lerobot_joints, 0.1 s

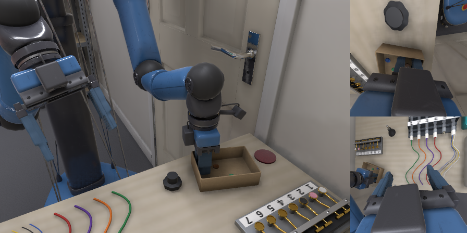R joints -12 20 130 0 -112 12, 557 -114 203, 59 13 -79, 4 -99 -13, 94. L joints -9 25 89 -2 -114 -109, 570 146 16, 2 3 -100, -89 45 0, 21. Torso joints 590. Camera 916 -186 443, -70 50 -52, 58 81 0
{"right_j1.pos": -12.0, "right_j2.pos": 20.0, "right_j3.pos": 129.5, "right_j4.pos": 0.1, "right_j5.pos": -112.0, "right_j6.pos": 11.9, "right_grip.pos": 100, "left_j1.pos": -9.0, "left_j2.pos": 25.2, "left_j3.pos": 89.4, "left_j4.pos": -2.2, "left_j5.pos": -113.9, "left_j6.pos": -108.6, "left_grip.pos": 22, "t1.pos": 589.9}

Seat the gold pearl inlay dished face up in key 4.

{"right_j1.pos": -12.0, "right_j2.pos": 20.0, "right_j3.pos": 129.5, "right_j4.pos": 0.1, "right_j5.pos": -112.0, "right_j6.pos": 12.0, "right_grip.pos": 100, "left_j1.pos": -8.9, "left_j2.pos": 24.9, "left_j3.pos": 89.5, "left_j4.pos": -2.2, "left_j5.pos": -113.7, "left_j6.pos": -108.7, "left_grip.pos": 12, "t1.pos": 589.8}
